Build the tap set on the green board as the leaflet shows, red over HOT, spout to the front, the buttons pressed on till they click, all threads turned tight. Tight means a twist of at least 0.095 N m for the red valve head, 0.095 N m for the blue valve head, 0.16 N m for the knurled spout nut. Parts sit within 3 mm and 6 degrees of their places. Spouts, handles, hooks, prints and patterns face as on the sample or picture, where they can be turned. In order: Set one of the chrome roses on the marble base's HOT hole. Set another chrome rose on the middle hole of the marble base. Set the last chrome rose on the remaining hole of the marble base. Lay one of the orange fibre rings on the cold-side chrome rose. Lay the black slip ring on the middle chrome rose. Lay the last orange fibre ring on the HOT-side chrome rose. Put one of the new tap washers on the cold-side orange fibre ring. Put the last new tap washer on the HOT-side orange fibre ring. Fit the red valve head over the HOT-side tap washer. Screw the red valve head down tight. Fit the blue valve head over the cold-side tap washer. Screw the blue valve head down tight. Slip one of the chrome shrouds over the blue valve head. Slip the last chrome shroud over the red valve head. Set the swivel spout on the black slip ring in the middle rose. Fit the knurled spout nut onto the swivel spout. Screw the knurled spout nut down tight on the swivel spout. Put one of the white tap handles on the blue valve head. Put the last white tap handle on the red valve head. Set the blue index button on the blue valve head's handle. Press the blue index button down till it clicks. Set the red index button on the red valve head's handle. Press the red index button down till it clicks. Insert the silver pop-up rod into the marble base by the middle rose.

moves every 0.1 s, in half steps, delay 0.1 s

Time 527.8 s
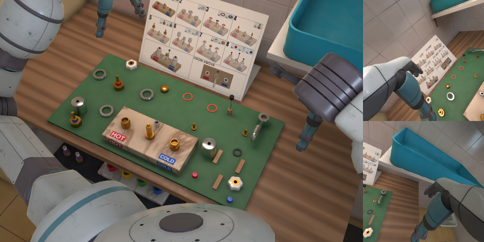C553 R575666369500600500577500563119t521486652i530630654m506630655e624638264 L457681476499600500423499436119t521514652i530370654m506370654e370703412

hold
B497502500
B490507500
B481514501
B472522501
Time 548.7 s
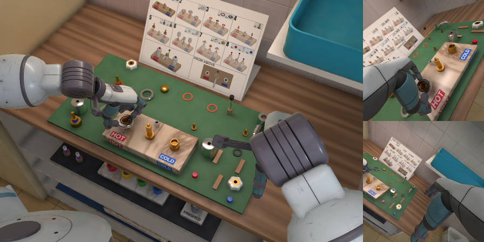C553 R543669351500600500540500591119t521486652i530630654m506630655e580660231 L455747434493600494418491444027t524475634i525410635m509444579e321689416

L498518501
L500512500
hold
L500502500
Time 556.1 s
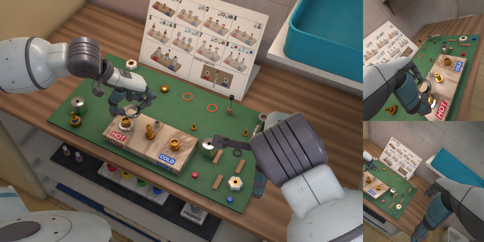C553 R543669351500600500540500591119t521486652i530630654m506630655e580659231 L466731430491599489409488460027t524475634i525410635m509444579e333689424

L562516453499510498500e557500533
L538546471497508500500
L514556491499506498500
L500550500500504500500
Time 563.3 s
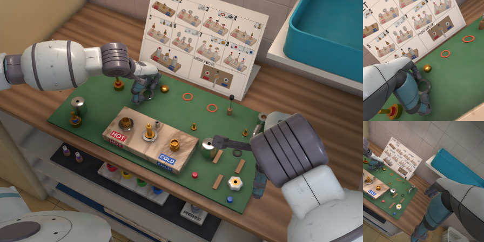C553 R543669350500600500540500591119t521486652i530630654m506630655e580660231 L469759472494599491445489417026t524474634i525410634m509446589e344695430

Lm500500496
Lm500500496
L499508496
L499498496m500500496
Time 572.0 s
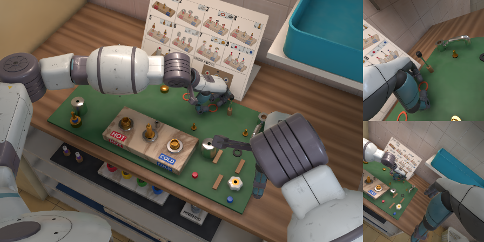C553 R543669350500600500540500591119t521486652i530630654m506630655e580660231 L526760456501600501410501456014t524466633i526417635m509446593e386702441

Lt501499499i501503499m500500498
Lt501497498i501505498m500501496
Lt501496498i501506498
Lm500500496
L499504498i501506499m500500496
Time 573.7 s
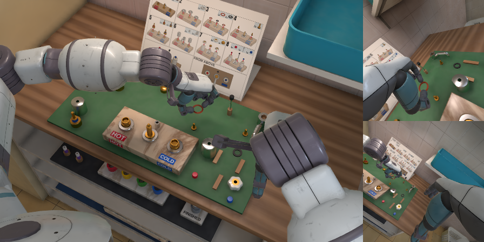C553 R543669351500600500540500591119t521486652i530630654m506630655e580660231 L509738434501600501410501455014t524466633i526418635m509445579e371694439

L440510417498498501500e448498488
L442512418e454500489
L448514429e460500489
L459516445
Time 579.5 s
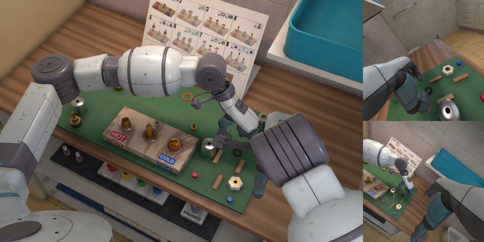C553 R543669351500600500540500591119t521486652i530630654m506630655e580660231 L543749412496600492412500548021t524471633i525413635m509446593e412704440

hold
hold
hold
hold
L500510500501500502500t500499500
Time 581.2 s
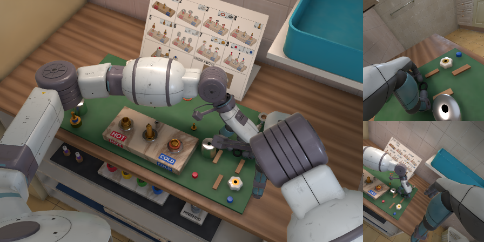C553 R543669350500600500540500591119t521486652i530630654m506630655e580660231 L543760411496600492412500548017t525468633i526416634m508445593e412708440

Lt499501501
Lt499499501i499501501
Lt499496501i500504501
hold
Lt500496500i501505500
Lt500497500i500505500
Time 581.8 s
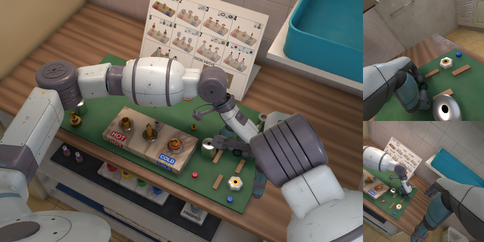C553 R543669350500600500540500591119t521486652i530630654m506630655e580660231 L543760411496600492412500548013t524465633i526419635m508445593e412708440

Li500505500
Lt501500500i500500501
Li500502499m500500499
Lt501499499i501503499m500500496
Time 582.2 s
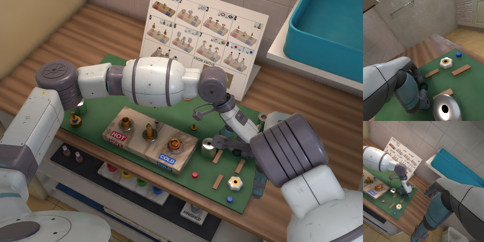C553 R543669350500600500540500591119t521486652i530630654m506630655e580660231 L543760411496600492412500548011t524465633i526421635m508445593e412708440

hold
Lt500497499i500504499m500500496
L500494500i500504499m500500496
L499478498
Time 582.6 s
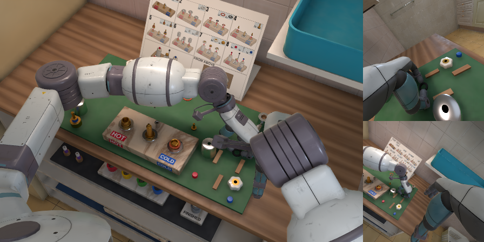C553 R543669351500600500540500591119t521486652i530630654m506630655e580660231 L543760411496600492412500548011t524465633i526421635m508445588e412708440

L499454498500496500500m500500496e498474504
L493434501500490500500t500496499i500504499m500500496e490462506
L473422505500486500500t500498499i500503499e465460508
L447424508500484500500e440462509
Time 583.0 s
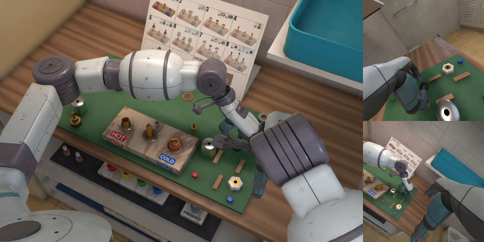C553 R543669351500600500540500591119t521486652i530630654m506630655e580660231 L541747412496600492409500542010t524464633i526422635m508445583e409702441

L422442513500482500500
L405464517500480500500t501497499
L396478519500480500500i501504498m500500499
L396484519500482500500t501496499i501505498m500499497
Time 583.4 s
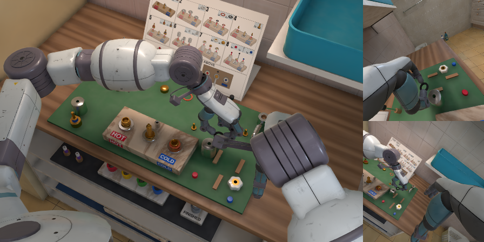C553 R543669351500600500540500591119t521486652i530630654m506630655e580660231 L522738415498600493404500529010t524465633i526422635m508445583e388697442

L398484518498482501500t500495498e386482486
L398484518498482501500t500494498m500499497e387480480
L396484519498482501500i501505498e389482473
L395486518498482501500i501506498
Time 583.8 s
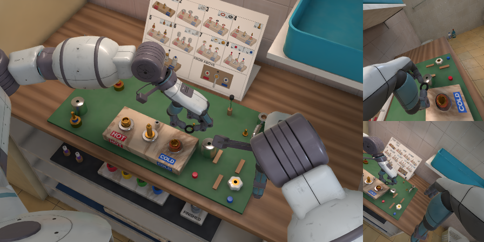C553 R543669351500600500540500591119t521486652i530630654m506630655e580660231 L501735419499600492401500516011t524464633i526422635m509444579e363694437

L396484519498482501500
L398488518500482503500
L410492518500484503500
L429500512498488501500
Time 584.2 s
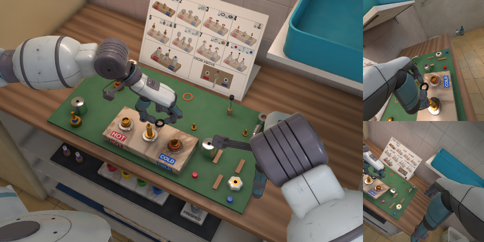C553 R543669351500600500540500591119t521486652i530630654m506630655e580660231 L482732423500600492400500504011t524464633i526422636m509444579e346692431

L460512508498494501500
L484518503t500497499i500504498
L498514501i500503499m500501502
Lm500501503
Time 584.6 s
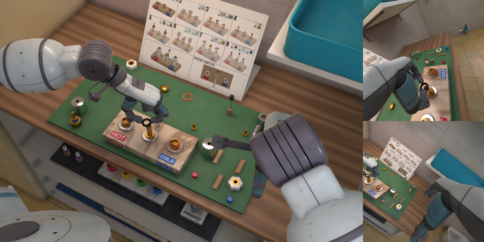C553 R543669351500600500540500591119t521486652i530630654m506630655e580660231 L474734424500600492400500500011t524465633i526422636m509444579e335691425

L500502500m500501504
hold
hold
hold
L503500500503500497500
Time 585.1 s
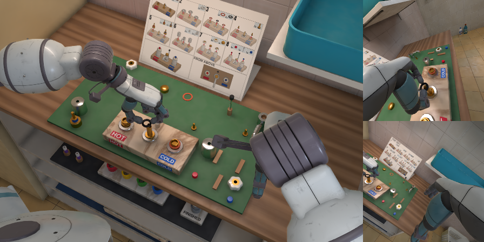C553 R543669351500600500540500591119t521486652i530630654m506630655e580660231 L474735424500600492400500500010t524465633i526422636m508445583e335691425

L504500499503500495500
L506502498503500495500
L506504498503500495500
L503508500
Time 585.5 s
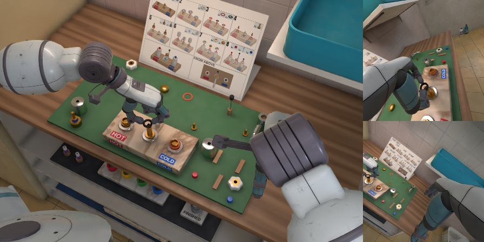C553 R543669351500600500540500591119t521486652i530630654m506630655e580660231 L475735424503600494400503500010t524465633i526422636m508445583e334691425

L501512502
L501520502
L500528500
L500536500
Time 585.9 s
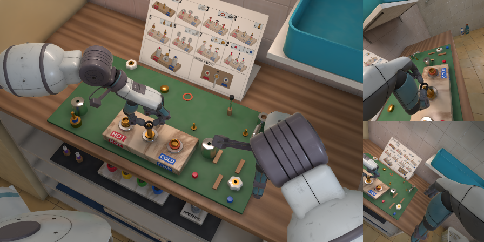C553 R543669351500600500540500591119t521486652i530630654m506630655e580660231 L476738424504600494400504500010t524465633i526422636m508445583e334691425

L500540500i501503498m500500501
L500536500
L500530500
L500520500
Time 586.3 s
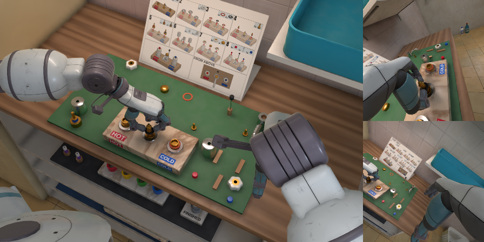C553 R543669351500600500540500591119t521486652i530630654m506630655e580660231 L475746424504600494400504500010t524465633i527422635m508445584e334692425

L500512500
L500506500
hold
hold
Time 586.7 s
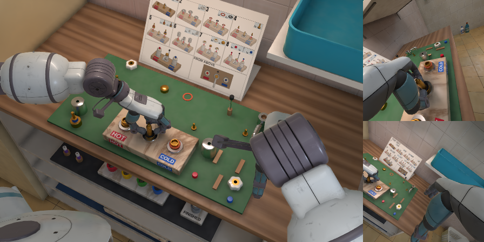C553 R543669351500600500540500591119t521486652i530630654m506630655e580660231 L475748424504600494400504500010t524465633i527422635m508445584e334692424

hold
Lt500499499i500501499
L500498500t499500500i500501500
Lt500501500i500499500
hold
Lt500502500i500498500
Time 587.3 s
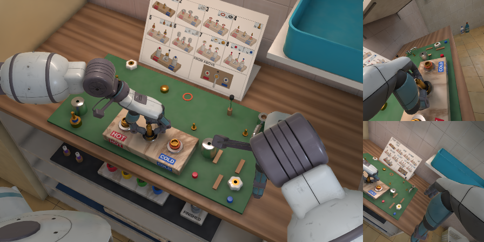C553 R543669351500600500540500591119t521486652i530630654m506630655e580660231 L475748424504600494400504500011t524465633i527422635m508445584e334692424

Lt500504500i499494500m500500504
Lt501507501i499491500m500501506
Lt501505500m500500507
Lt500502500i499496500m500500505
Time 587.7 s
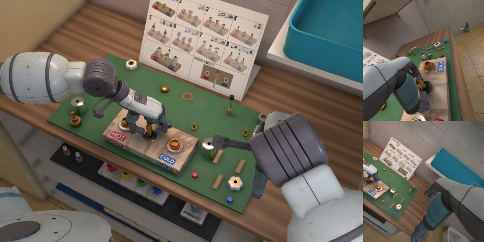C553 R543669351500600500540500591119t521486652i530630654m506630655e580660231 L475748424504600494400504500021t524471634i526414635m508446589e334692424

Lt500500499
Lm500500502
L500498500
L500496500
L500494500
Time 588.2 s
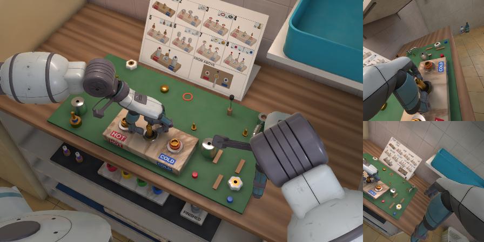C553 R543669351500600500540500591119t521486652i530630654m506630655e580660231 L475748424504600494400504500022t524471633i525413635m508446593e334692424

L500490500
L500480500
L501462502500496500500
L504442505500494500500
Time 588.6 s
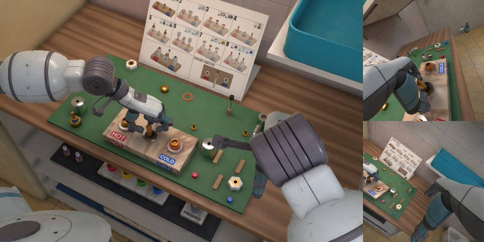C553 R543669351500600500540500591119t521486652i530630654m506630655e580660231 L475745424504600494400504500022t524471633i525413635m508446593e334692424

L518444527501490502500
L537468560503486503500e543496526
L554496586503484503500
L560512593503484503500
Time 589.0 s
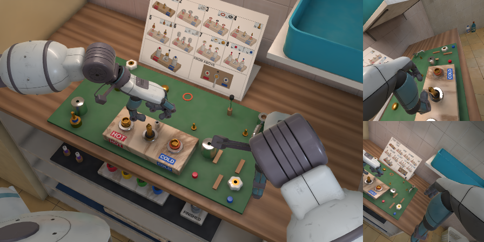C553 R543669350500600500540500591119t521486652i530630654m506630655e580660231 L481736432503600496400503491022t524471633i525413635m508446593e341691429

L557524593504484502500
L556528591504484502500
L556528591504484502500
L558528590504484502500
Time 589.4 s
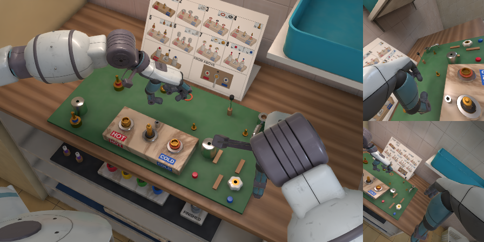C553 R543669351500600500540500591119t521486652i530630654m506630655e580660231 L493740452501600497402501480022t524471633i525413635m508446593e356694435

L552530584506484500500e561508519
L544532570506486500500e551508514
L530528548506492500500e533506509
L515528524503496500500
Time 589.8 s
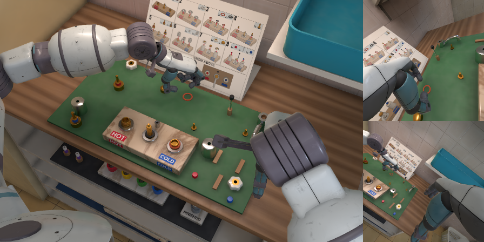C553 R543669351500600500540500591119t521486652i530630654m506630655e580659231 L503746468500600499405500470022t524471633i525413635m508446593e367696438

L504522507
hold
hold
L500500500
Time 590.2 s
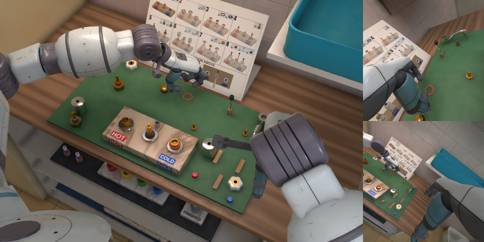C553 R543669351500600500540500591119t521486652i530630654m506630655e580660231 L504750470500600500405500469022t524471633i525413635m508446593e367697438

hold
L500506500
L502516499
L503522497
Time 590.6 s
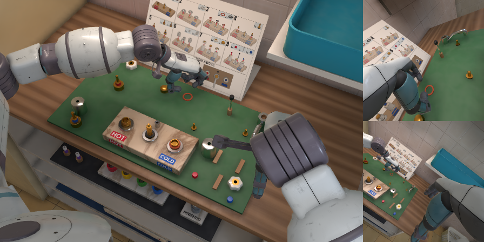C553 R543669351500600500540500591119t521486652i530630654m506630655e580660231 L504751470500600500405500469022t524471633i525413635m508446593e368697438

L503524497
L503524497
L502526499
L500524500
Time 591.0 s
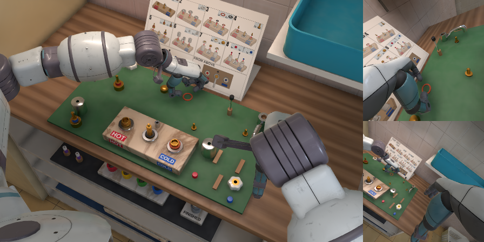C553 R543669351500600500540500591119t521486652i530630654m506630655e580660231 L505756469500600500405500469022t524471633i525413635m508446593e368699438

L500524500
L500522500
L500516500
L500510500
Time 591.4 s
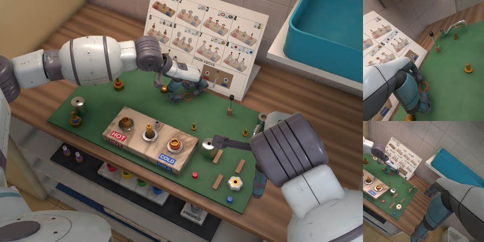C553 R543669351500600500540500591119t521486652i530630654m506630655e580659231 L505760469501600500405500469021t524471633i525413635m508446593e368701438

L500508500501500502500
hold
Li500499501
hold
Lt500497500i500502501
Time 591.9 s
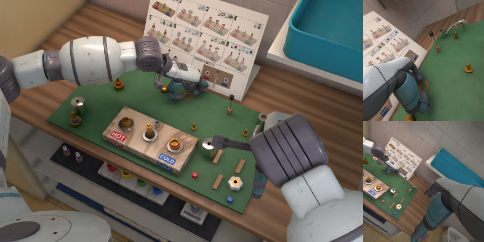C553 R543669350500600500540500591119t521486652i530630654m506630655e580660231 L505760469501600501405501469021t524471633i525413634m508446593e368701438

Lt500495500i500504501
hold
Li500504501
Lt500498500i501504500
Li501505500
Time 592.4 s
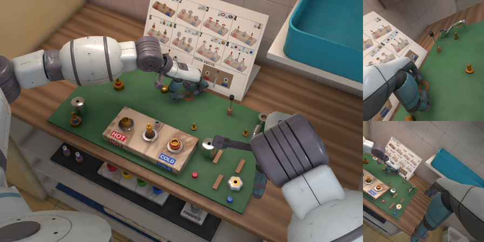C553 R543669350500600500540500591119t521486652i530630654m506630655e580660231 L505760469501600501405501469016t524467633i525415635m508446593e368701438

Lt500498500
Lt500498500
Lt500501500i500501500
Lt500499499i500503499m500500498
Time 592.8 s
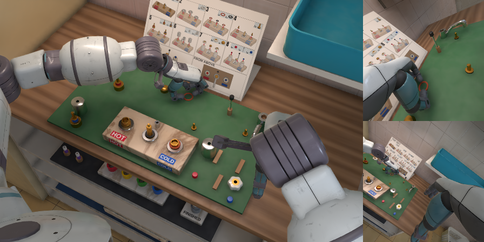C553 R543669350500600500540500591119t521486652i530630654m506630655e580660231 L505760469501600501405501469014t524466633i526417634m508446593e368701438

Lt500497499i500505499m500501496
hold
Lt501496499m500500496
Li501506499m500500496
L497502500m500500496
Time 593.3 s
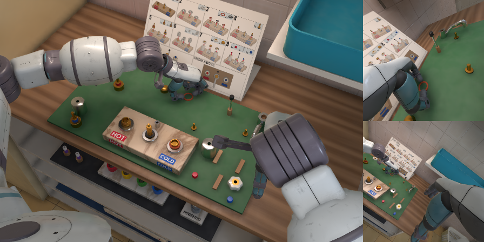C553 R543669350500600500540500591119t521486652i530630654m506630655e580660231 L505760469501600501405501469013t524465633i526417635m508446587e368701438

L497490500m500500496
L492474496
L487452490t500495498m500500496
L468448477t500496499i501504499m500500496e465476493
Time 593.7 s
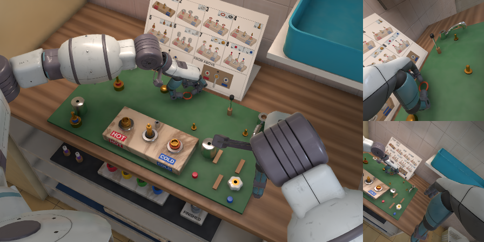C553 R543669351500600500540500591119t521486652i530630654m506630655e580660231 L504755469500600501405500469013t525466633i526418635m509446583e367699438

L444456461t499498499i500502499m500499497e436474483
L426468450t500498499m500499500
L420476445t500497499i500503499
L420484445
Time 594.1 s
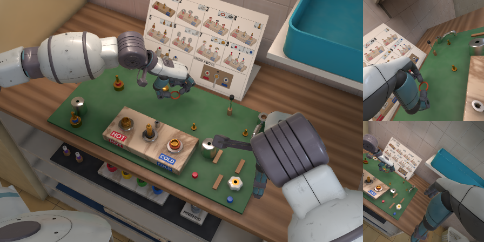C553 R543669351500600500540500591119t521486652i530630654m506630655e580660231 L490747459500600501405501469014t524466633i526418635m508445581e352695433

L421484444t500496499i501504499m500500499
L421484444i501505498
L418484443498498501500t500495498m500499498
L418484443
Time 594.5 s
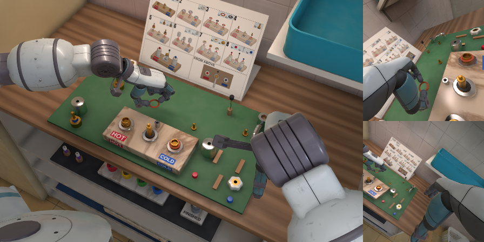C553 R543669351500600500540500591119t521486652i530630654m506630655e580660231 L473744447500600501405501469014t524466633i526418635m509445580e334692425

L420486445t501494498i501506498
L425490448m500500499
L437496456
L456506469e459494467
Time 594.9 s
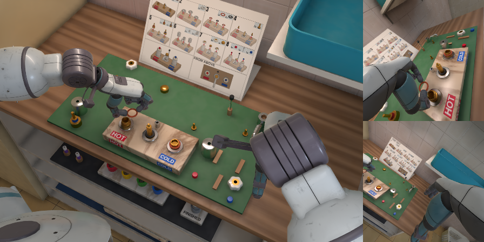C553 R543669351500600500540500591119t521486652i530630654m506630655e580660231 L457741437500600502405501468014t524466633i526418636m509444579e319687414

L478516487
L495518497t500495498i501505498
Lt500496499i501503499
Lt500497499i500503499m500501502
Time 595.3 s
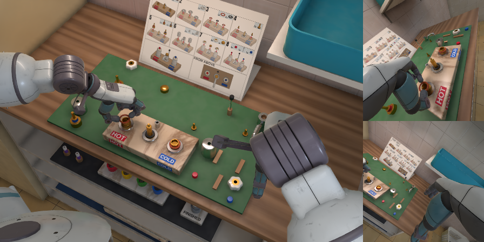C553 R543669351500600500540500591119t521486652i530630654m506630655e580660231 L455744435500600501405500468014t524466633i526418636m509444579e316687411

Lm500501503
Lm500501504
L502502499
L503504497
